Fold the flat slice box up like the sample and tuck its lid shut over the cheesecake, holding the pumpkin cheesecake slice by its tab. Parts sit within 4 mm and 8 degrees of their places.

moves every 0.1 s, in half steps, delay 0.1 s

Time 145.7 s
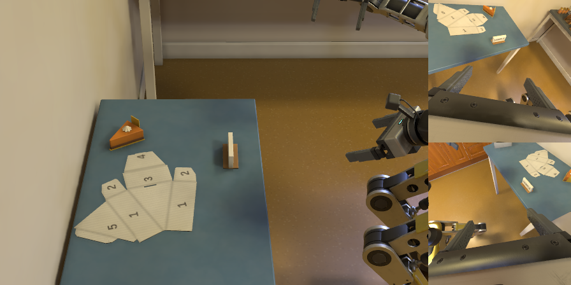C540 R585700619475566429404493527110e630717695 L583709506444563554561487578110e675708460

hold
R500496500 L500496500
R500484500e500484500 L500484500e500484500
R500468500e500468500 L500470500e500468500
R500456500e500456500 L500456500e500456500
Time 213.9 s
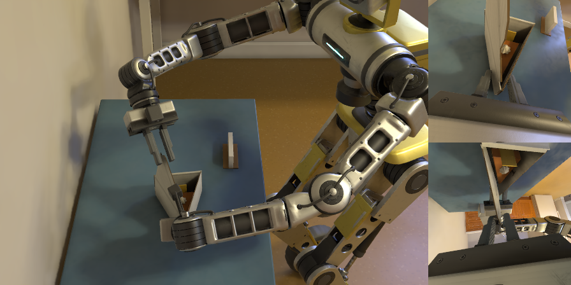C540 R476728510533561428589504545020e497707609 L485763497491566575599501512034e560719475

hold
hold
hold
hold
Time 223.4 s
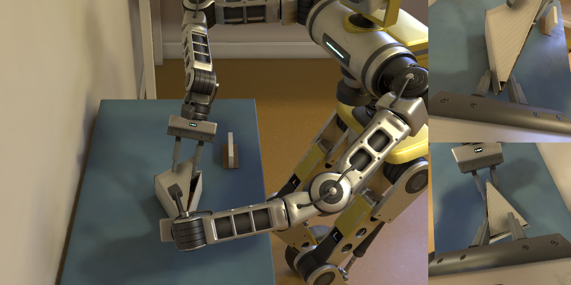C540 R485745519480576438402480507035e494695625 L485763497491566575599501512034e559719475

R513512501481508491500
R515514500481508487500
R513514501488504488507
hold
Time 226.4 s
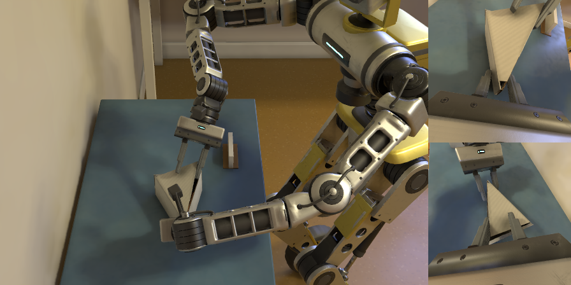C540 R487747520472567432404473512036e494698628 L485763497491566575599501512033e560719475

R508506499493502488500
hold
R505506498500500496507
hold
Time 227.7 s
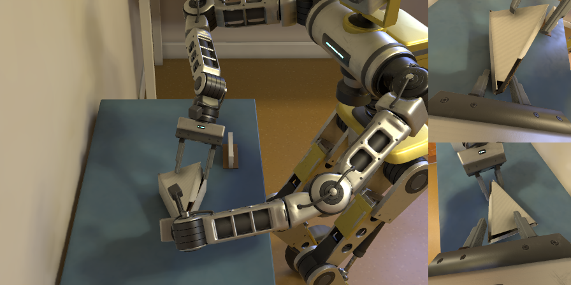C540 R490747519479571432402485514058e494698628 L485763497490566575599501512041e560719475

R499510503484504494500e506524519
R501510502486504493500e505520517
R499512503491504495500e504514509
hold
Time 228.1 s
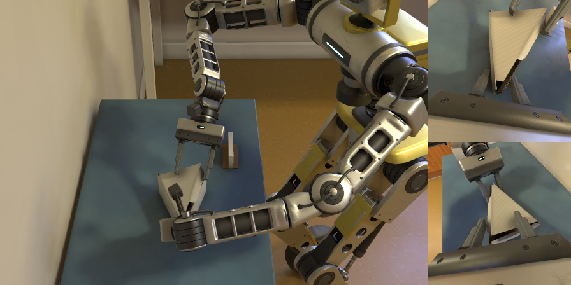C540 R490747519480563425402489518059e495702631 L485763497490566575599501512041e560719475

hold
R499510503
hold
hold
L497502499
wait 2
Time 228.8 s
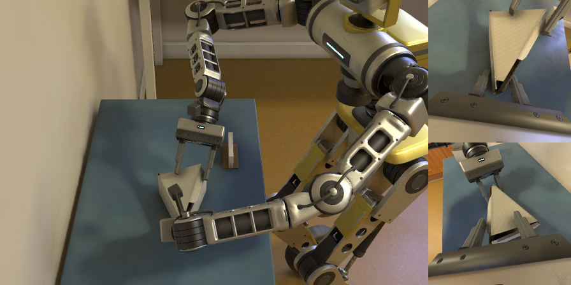C540 R490747519479562425402489518059e496703632 L485763497490566575599501512041e560719475

hold
R497504499510504489500
R497498497519506483500
R495492493522508481500
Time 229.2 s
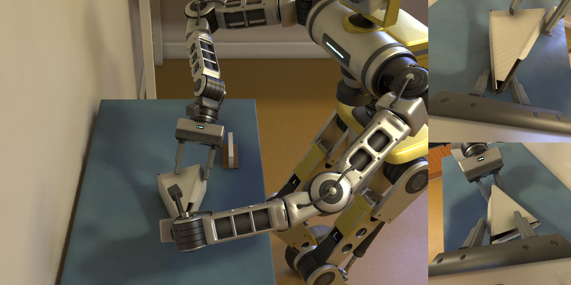C540 R489747519481566428402492519059e495702631 L485763497490566575599501512041e559719475

R495488493522506481500
R495484493522498486500
R496482495522492490497
R495488498515494494500
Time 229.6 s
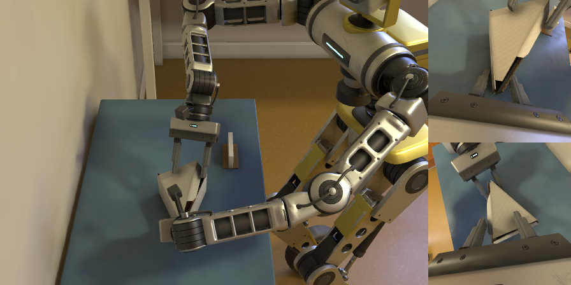C540 R488745518488579440402500520058e494694624 L485764497490566575599501512041e559719475

R496494500
R494500501500500500494
R494500501
R494504501500500500494
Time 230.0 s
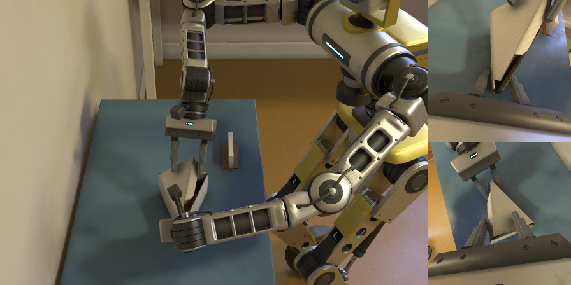C540 R487743518490582443402501518052e493692621 L485763497490566575599501512041e559719475

R495504502
R498504501500500500494
hold
hold
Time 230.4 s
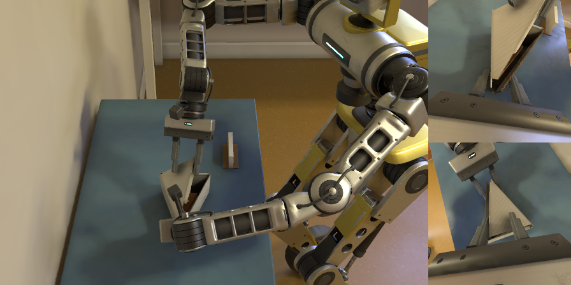C540 R486743518490582443402500518041e494692621 L485764497490566575599501512041e559719475

R502508499497508508500
R506512499492516517500
R508514499487514521500
R507514501486506522500
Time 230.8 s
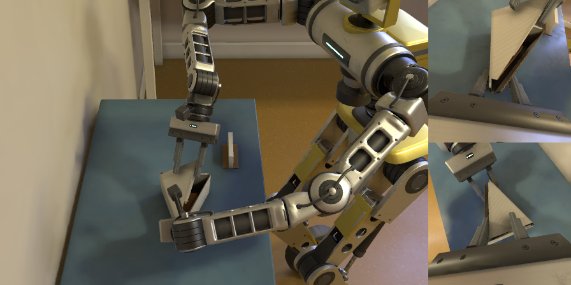C540 R487745518479578441403493525041e494692622 L485764497490566575599501512041e559719475

R507514501486502522500
R505514502487502519500e503524512
R504508500491502510500e502516505
Re501506502
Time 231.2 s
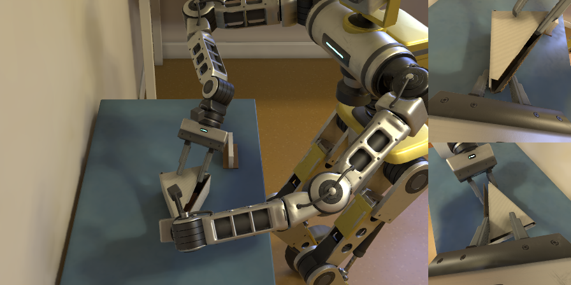C540 R489748518467568434406482528041e494697624 L485763497490566575599501512041e559719475

hold
hold
hold
R502500499494504487510
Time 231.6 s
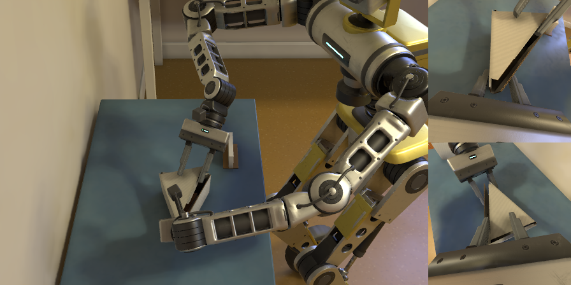C540 R489748518467568434406482529041e494698624 L485764497490566575599501512041e559719475

R507498495487508475517
R513502494481508478500
R517504495480506485500
R516508497482504495500
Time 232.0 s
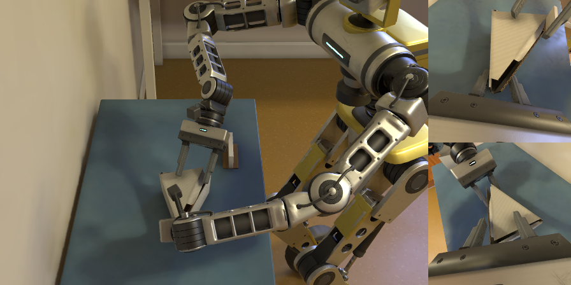C540 R491748517473565429406498534058e495701627 L485764497490566575599501512041e559719475

R512510497485502505500
hold
R504502498496500502500
hold
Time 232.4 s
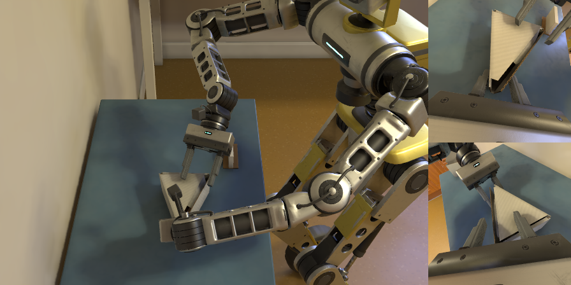C540 R493749517471558424406500535058e497708629 L485764497490566575599501512041e559719475

hold
R502508499498500510500
R504514500495500518500 L500500500500500500494
R504510500495500513500
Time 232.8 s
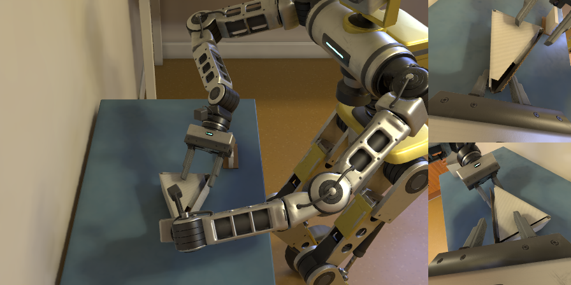C540 R493750517469556423407496535058e497710629 L485764497490566575599501512041e559719475

R503504501 L500500500500500500494
R503500501e499496498
R503500503
R503500503
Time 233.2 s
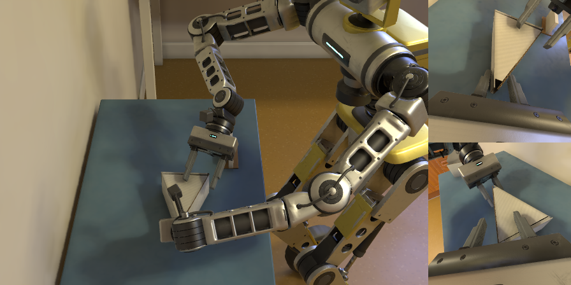C540 R494751517466553422407493536058e498713630 L485764497490566575599501512035e559719475

L500500500500500500494
hold
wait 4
L500500500500500500521
hold
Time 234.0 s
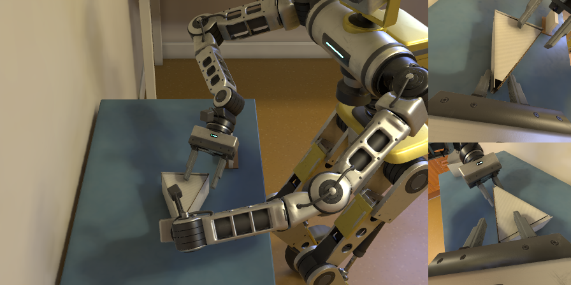C540 R494751517467553422407493536058e498713630 L485764497490566575599501512035e559719475

hold
hold
hold
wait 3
R502490499
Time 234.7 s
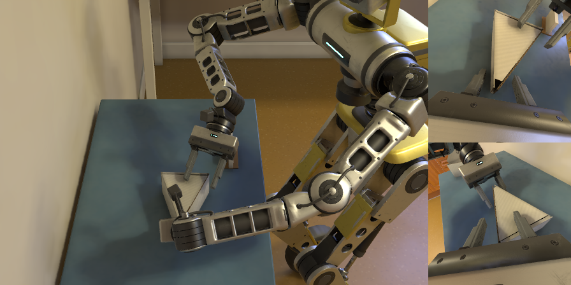C540 R494751517467553422407493536058e498713630 L485764497490566575599501512056e559719475

R503480501
R500484500
hold
R500500500
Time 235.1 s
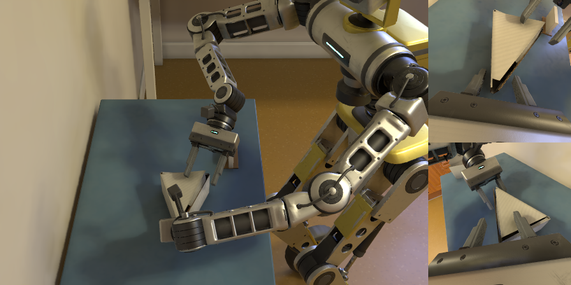C540 R495748517466553422407493536058e498711630 L485764497490566575599501512056e559719475

hold
R500502500
R500506500
R500512500
R500514500
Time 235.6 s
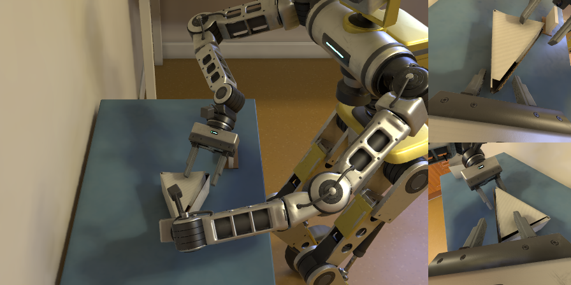C540 R494749517467553422407493536058e498712630 L485764497490566575599501512056e559719475

R500514500
hold
hold
hold
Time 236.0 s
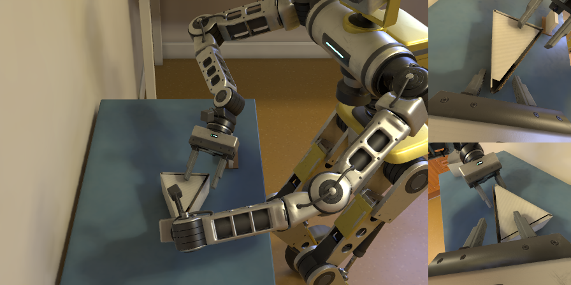C540 R494751517467553422407493536058e498713630 L485764497490566575599501512056e559719475

R500494500
R500490500
R500486500
R500488500
R500492500
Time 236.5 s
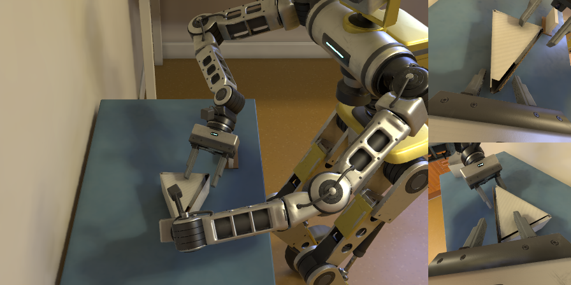C540 R495749517467553422407493536058e498712630 L485764497490566575599501512056e559719475

hold
hold
hold
R500506500
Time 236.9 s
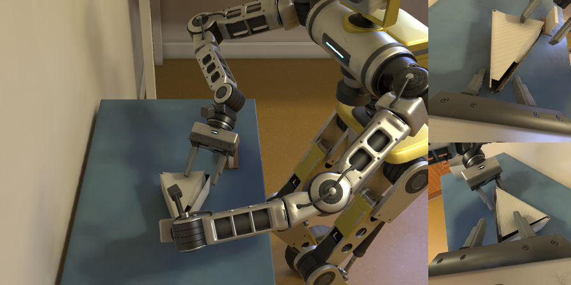C540 R495748517467553422407493536058e498712630 L485764497490566575599501512056e559719475

R500512500
R500516500e501504497
R500514500e501502497
hold
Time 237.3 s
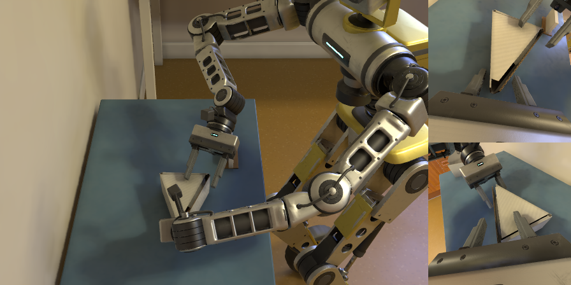C540 R495751517467553422407493536058e498713630 L485764497490566575599501512056e559719475

hold
hold
R500502500
hold
hold
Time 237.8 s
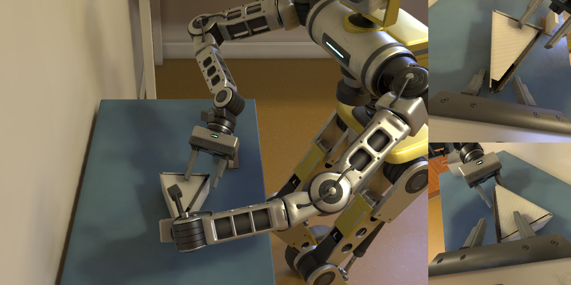C540 R495751517467553422407493536058e498713630 L485764497490566575599501512056e559719475

hold
R500498500
R500494500
R500492500
R500494500
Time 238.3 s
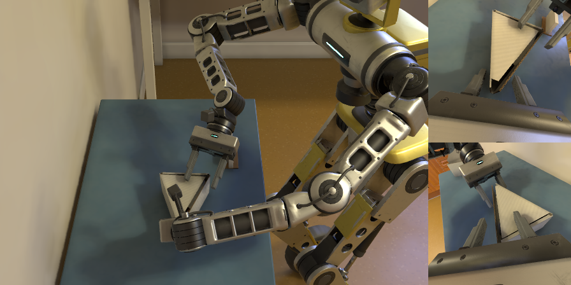C540 R495751517467553422407493536058e498713630 L485764497490566575599501512056e559719475

R500496500
hold
hold
hold
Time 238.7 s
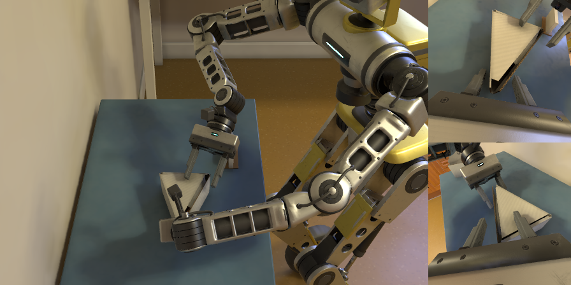C540 R495750517467553422407493536058e498712630 L485764497490566575599501512056e559719475

R498506501 L499500498499510512497
R498510501 L497500499498520521496
R500508500 L496498502496524526497
L496498502496522526500
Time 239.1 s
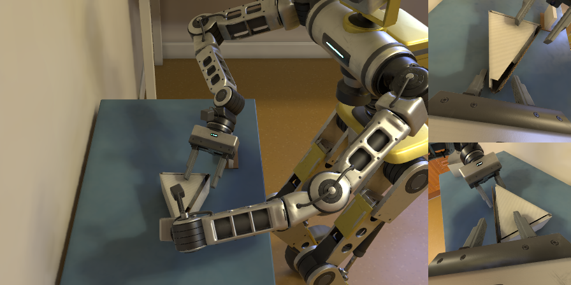C540 R494751517467553422407493536058e498713630 L485763497490566575600508505052e559718476

L499500498498514516497
hold
hold
L500500500500500500497
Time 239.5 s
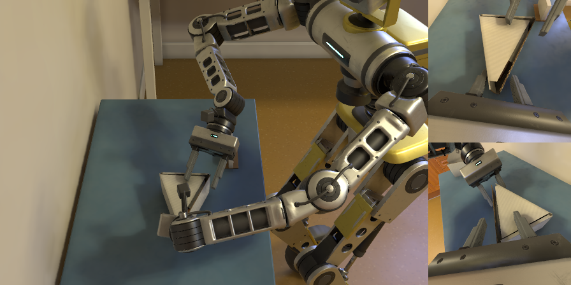C540 R494751517467553422407493536058e498713630 L484763497491566575598520495047e558718476

hold
L500500500500500500497
hold
L500500500500498500497
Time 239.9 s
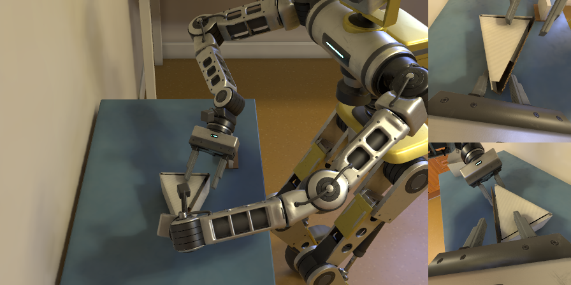C540 R495751517467553422407493536058e498713630 L484763497491566575598520494041e558718476

hold
L500500500500500500497
hold
L500500500500500500497
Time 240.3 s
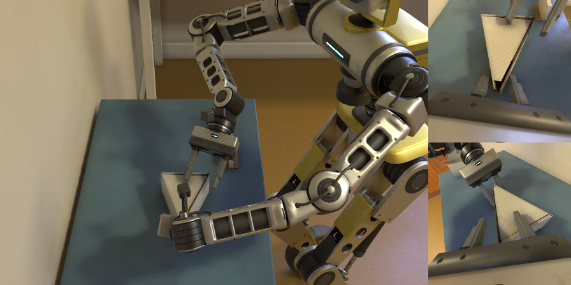C540 R495751517467553422407493536058e498713630 L484763497490566575598520495037e559718476

hold
hold
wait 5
L500500500500500500518
hold
